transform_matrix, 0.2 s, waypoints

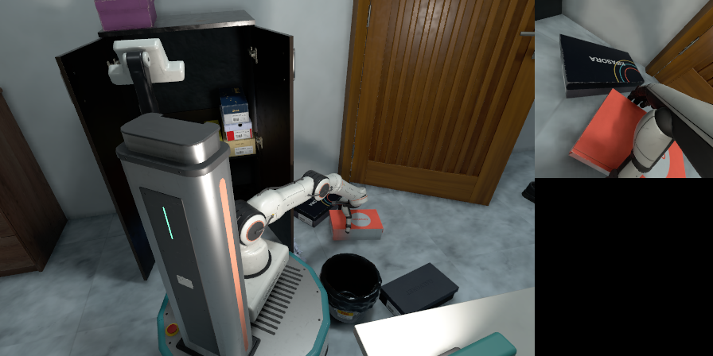R 803 -181 75, -5 -1 -100, 91 41 -5, 136, tips 22 -35 163, 30 167 165, 5 168 166, -17 169 160, -40 165 133. Base. Camera -602 -446 1315, 73 39 -56, 44 -90 -5
matrix: -0.411 0.910 -0.054 0.803 0.912 0.411 -0.011 -0.181 0.012 -0.054 -0.998 0.075; gripper: 0.136; thumb: 0.022 -0.035 0.163; index: 0.030 0.167 0.165; middle: 0.005 0.168 0.166; ring: -0.017 0.169 0.160; little: -0.040 0.165 0.133
base: 0.000 0.000 0.000

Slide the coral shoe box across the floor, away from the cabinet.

matrix: -0.411 0.910 -0.051 0.804 0.912 0.411 -0.013 -0.181 0.009 -0.052 -0.999 0.068; thumb: 0.021 -0.035 0.163; little: -0.040 0.165 0.132
